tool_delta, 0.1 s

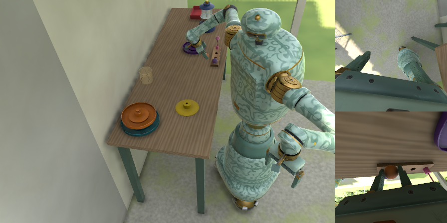R 164 1181 1703, 48 87 8, -9 -4 99, 37. L 328 927 557, 0 100 0, -56 0 83, 110. Base. Camera 1246, -7 71 70, 100 10 0

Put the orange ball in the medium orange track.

R533464476508500515497 L500500500 B500500500
